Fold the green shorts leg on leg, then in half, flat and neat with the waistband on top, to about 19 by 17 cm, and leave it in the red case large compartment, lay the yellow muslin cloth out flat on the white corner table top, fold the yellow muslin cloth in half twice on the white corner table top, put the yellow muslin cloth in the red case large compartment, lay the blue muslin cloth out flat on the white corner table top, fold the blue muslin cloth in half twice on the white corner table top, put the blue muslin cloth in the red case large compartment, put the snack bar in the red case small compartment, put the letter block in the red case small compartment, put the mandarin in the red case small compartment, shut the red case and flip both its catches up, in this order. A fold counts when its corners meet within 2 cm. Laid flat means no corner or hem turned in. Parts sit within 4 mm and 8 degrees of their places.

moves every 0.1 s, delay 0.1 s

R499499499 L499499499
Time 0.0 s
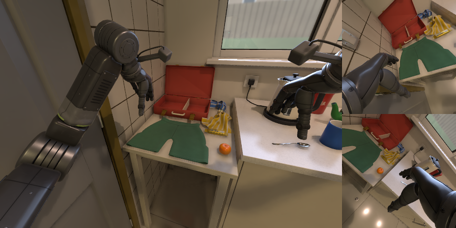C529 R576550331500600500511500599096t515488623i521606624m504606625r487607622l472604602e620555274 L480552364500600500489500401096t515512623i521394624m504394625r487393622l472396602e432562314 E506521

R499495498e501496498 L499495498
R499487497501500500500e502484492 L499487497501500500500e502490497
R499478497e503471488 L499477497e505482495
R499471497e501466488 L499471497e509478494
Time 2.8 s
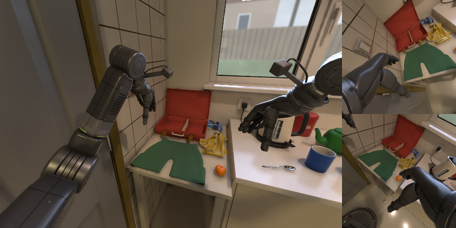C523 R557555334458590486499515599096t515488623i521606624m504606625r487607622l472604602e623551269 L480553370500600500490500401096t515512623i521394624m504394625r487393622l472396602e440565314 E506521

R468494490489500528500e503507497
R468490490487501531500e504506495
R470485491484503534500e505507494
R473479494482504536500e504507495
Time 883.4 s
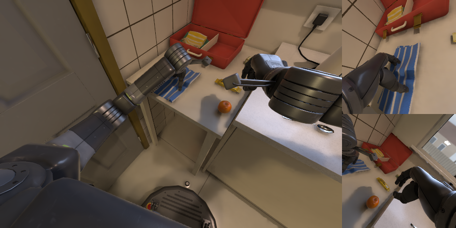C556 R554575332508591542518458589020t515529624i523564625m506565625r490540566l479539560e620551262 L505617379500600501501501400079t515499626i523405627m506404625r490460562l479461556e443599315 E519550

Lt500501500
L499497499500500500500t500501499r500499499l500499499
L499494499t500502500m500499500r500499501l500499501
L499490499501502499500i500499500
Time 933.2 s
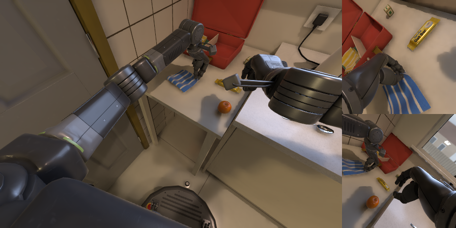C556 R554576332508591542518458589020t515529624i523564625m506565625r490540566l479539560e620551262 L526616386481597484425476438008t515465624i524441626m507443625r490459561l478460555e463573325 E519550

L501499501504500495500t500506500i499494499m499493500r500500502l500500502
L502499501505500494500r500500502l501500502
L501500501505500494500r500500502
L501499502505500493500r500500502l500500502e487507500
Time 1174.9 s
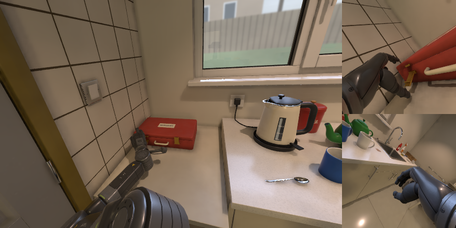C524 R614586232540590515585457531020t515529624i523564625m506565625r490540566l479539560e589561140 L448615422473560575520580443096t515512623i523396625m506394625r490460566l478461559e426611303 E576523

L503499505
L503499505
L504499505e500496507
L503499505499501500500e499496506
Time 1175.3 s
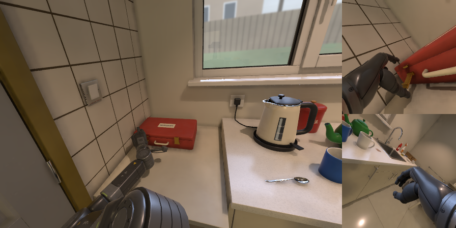C524 R614586232540590515585457531020t515529624i523564625m506565625r490540566l479539560e589561139 L449615424473560575520580443096t515512623i523396625m506394625r490460566l478461559e427611305 E576523

L502499504e500497505
Le500499503
L502496500
L502495499
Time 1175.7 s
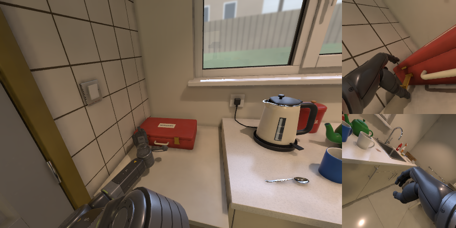C524 R614586232540591515585457531020t515529624i523564625m506565625r490540566l479539560e589561139 L449616425474561575520579442096t514513622i523396625m506394625r490460566l478461559e427610306 E576523

L501493499
L501492499
L501492499t502498501
L501492500
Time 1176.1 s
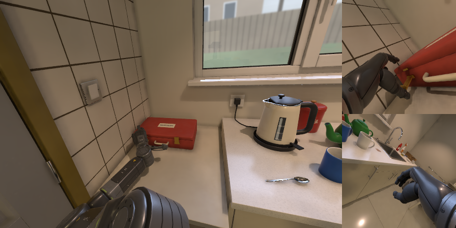C524 R614585232540590515585457531020t515529624i523564625m506565625r490540566l479539560e589561139 L449613425474561575520579442096t514514622i523396625m506394625r490460566l478461559e426609306 E576523

L501492500t502497501
L502492500t503496501
L502493499t503495501
L501493499
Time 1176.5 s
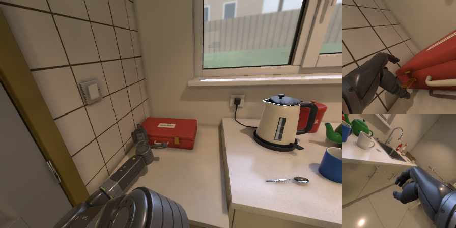C524 R614585232540590515585457531020t515529624i523564625m506565625r490540566l479539560e589561140 L449610425474561575520579442096t515512623i523396625m506394625r490460566l478461559e425608307 E576523

L500492499t502497500
L501492500t501498500
L501493499
L501493499t500498501
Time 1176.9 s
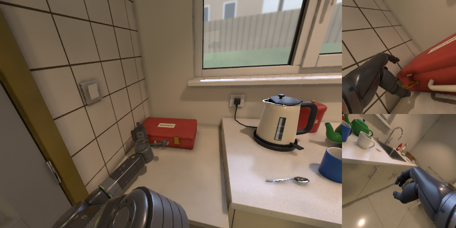C524 R614585232540590515585457531020t515529624i523564625m506565625r490540566l479539560e589561139 L449608425474561575520579442096t517509623i523396625m506394625r490460566l478461559e425607307 E576523

L501492499t500498501
L501492500t499498501e498495503
L501492500t499499500e498494503
L502493500t499500500e498495503
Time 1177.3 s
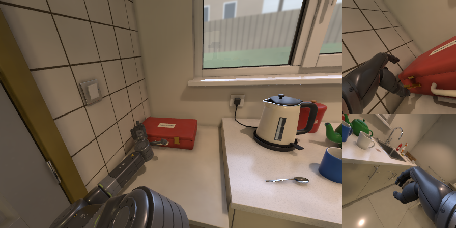C524 R614585232540590515585457531020t515529624i523564625m506565625r490540566l479539560e589561139 L449605425474561575520579442096t516507624i523396625m506394625r490460566l478461559e424605308 E576523

L502493501
L502493501
L502493502
L502493502
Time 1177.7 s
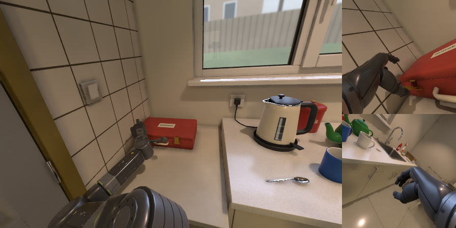C524 R614586232540590515585457531020t515529624i523564625m506565625r490540566l479539560e589561139 L449603426474561575520579442096t516508623i523396625m506394625r490460566l478461559e424604309 E576523

L502493503
L502493503
L502494503
L502494503
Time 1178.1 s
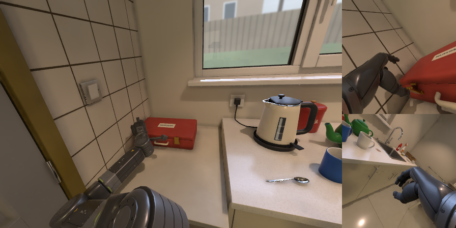C524 R614586232540590515585457531020t515529624i523564625m506565625r490540566l479539560e589561139 L449601427474561575520579442096t516508623i523396625m506394625r490460566l478461559e424603311 E576523

L503495503
L503495504
L503496505
L502497505
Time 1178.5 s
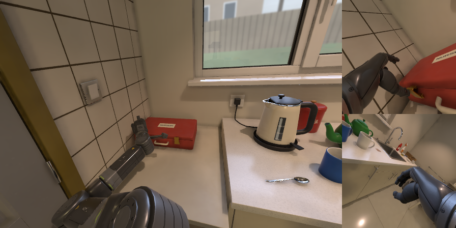C524 R614586232540590515585457531020t515529624i523564625m506565625r490540566l479539560e589561139 L450600429474561575520579442096t515508623i523396625m506394625r490460566l478461559e424602313 E576523

L502498505
L503498505
L503498505t500503500
L503499504t500504500
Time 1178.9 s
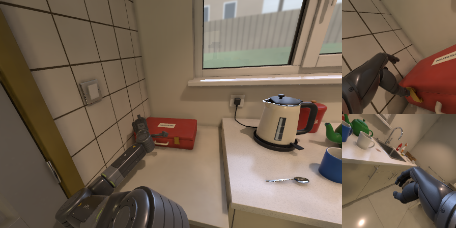C524 R614586232540590515585457531020t515529624i523564625m506565625r490540566l479539560e589561139 L450599431474561575520579442096t515509624i523396625m506394625r490460566l478461559e426602315 E576523

L502499503
L502499502
hold
hold
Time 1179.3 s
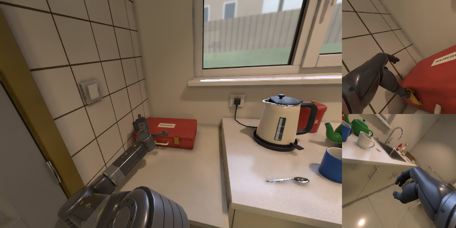C524 R614586232540590515585457531020t515529624i523564625m506565625r490540566l479539560e589561139 L451600432474561575520579442096t515513623i523396625m506394625r490460566l478461559e426602316 E576523

hold
Lt501500500
hold
hold
hold
Lt501499500
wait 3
Lt502498500
hold
hold
Lt502498500
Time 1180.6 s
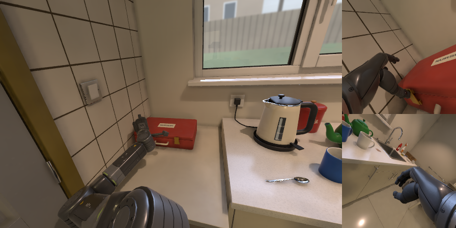C524 R614586232540590515585457531020t515529624i523564625m506565625r490540566l479539560e589561139 L451600432474561575520579442096t515512622i523396625m506394625r490460566l478461559e426602316 E576523

Lt502497501
Lt502496501
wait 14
L502498496e498498498
L502497491e497499495
L502497485e496501491
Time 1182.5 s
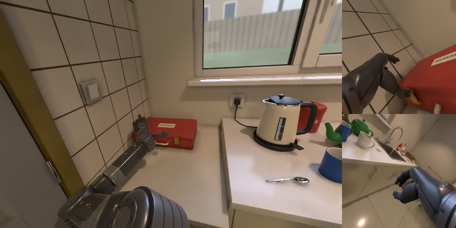C524 R614585232540590515585457531020t515529624i523564625m506565625r490540566l479539560e589561139 L451600431474561575520579442096t516509623i523396625m506394625r490460566l478461559e425602315 E576523

L503497482500499499500t499502501
L504496480t498503500e500509488
L506495480499499500500t499503500e504515488
L506495479499498500500
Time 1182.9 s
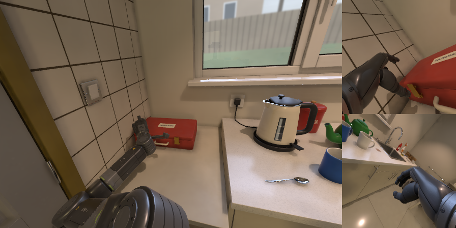C524 R614586232540590515585457531020t515529624i523564625m506565625r490540566l479539560e589561139 L452599424474561574521579442096t516511623i523396625m506394625r490460566l478461559e425605310 E576523

L508495480t500501500
L508494480499499500500
L509494480499499500500
L510493480499498499500e498500496
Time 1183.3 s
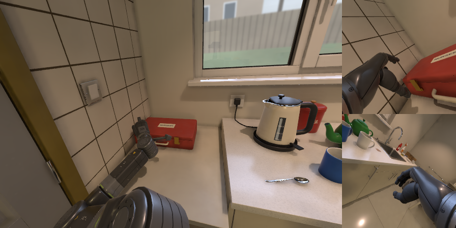C524 R614586232540590515585457531020t515529624i523564625m506565625r490540566l479539560e589561139 L454597416472562573522578442096t515512623i523396625m506394625r490460566l478461559e425608307 E576523

L511494481
L512493481498499500500
L512493481498499500500
L514491482499498500500
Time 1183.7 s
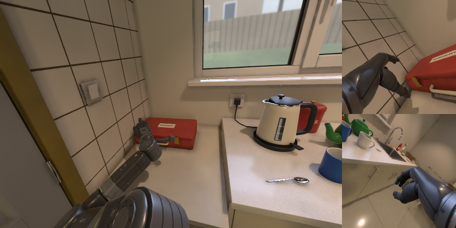C524 R614586232540590515585457531020t515529624i523564625m506565625r490540566l479539560e589561140 L458595409471564571524577441096t515512623i523396625m506394625r490460566l478461559e425608306 E576523

L515491482499498500500e503501505
L516491482e502499506
L516491483499499500500e503499508
L517490483499498499500e506501512
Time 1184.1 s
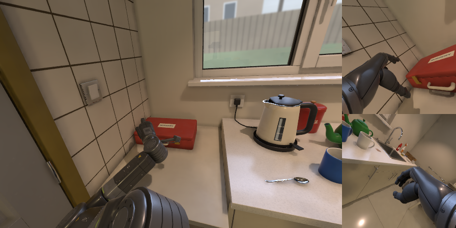C524 R614586232540591515585457531020t515529624i523564625m506565625r490540566l479539560e589561140 L465591401470565570526576441096t515512623i523396625m506394625r490460566l478461559e426609308 E576523

L518489484e507500514
L519489485499499500500
L517490487498499500500
L515492489
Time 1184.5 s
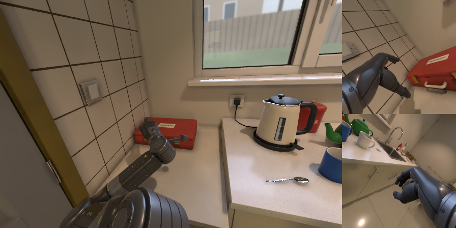C524 R618586233540590515585457531020t515529624i523564625m506565625r490540566l479539560e593562141 L474589396469566569527575440096t515512623i523396625m506394625r490460566l478461559e433609315 E576523

L511494492499499500500
L507496495
hold
hold
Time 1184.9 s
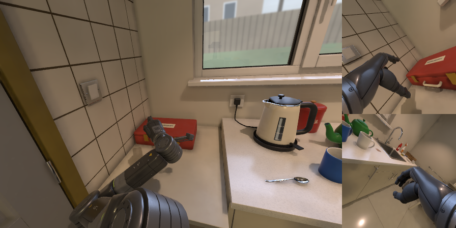C524 R618586233540590515585457531020t515529624i523564625m506565625r490540566l479539560e593562141 L478587393469567568528575439096t515512623i523396625m506394625r490460566l478461559e435609318 E576523

hold
hold
hold
hold
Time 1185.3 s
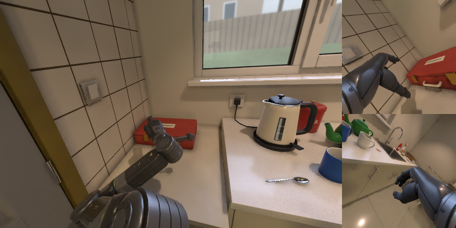C524 R618586233540590515585457531020t515529624i523564625m506565625r490540566l479539560e593562141 L478587393469567568528574439096t515512623i523396625m506394625r490460566l478461559e435609318 E576523

hold
hold
hold
hold
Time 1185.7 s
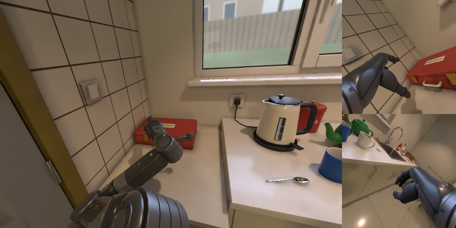C524 R618586233540590515585457531020t515529624i523564625m506565625r490540566l479539560e593562141 L478587393469567568528574439096t515512623i523396625m506394625r490460566l478461559e435609318 E576523

done
